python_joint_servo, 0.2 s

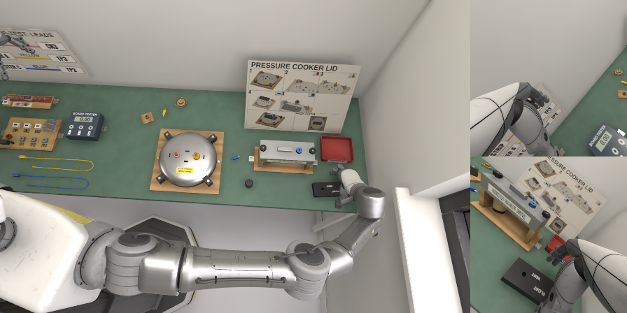R joints 32 81 -73 46 -15 46 91, 547 -722 61, 0 0 -100, 93 36 0, 89, tips 10 -2 134, 26 103 136, 7 103 136, -11 43 71. L joints 12 80 12 134 73 -88 45, 505 434 359, 0 0 -100, -100 0 0, 104, tips 9 10 133, 25 -112 135, 7 -113 135, -11 -113 131. Torso joints 761. Base. Camera 149 -454 1084, 35 13 -93, 33 -95 -1
right.servo_j([0.554, 1.414, -1.274, 0.801, -0.259, 0.794, 1.593])
right.gripper.move(0.089)
right.move_thumb(0.010, -0.002, 0.134)
right.move_index(0.026, 0.103, 0.136)
right.move_middle(0.007, 0.103, 0.136)
right.move_ring(-0.011, 0.043, 0.071)
left.servo_j([0.206, 1.403, 0.213, 2.342, 1.271, -1.528, 0.778])
left.gripper.move(0.104)
left.move_thumb(0.009, 0.010, 0.133)
left.move_index(0.025, -0.112, 0.135)
left.move_middle(0.007, -0.113, 0.135)
left.move_ring(-0.011, -0.113, 0.131)
torso.move(0.761)
base.move(0.000, 0.000, 0.000)

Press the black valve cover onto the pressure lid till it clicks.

right.servo_j([0.553, 1.419, -1.273, 0.815, -0.262, 0.787, 1.597])
right.move_middle(0.007, 0.104, 0.136)
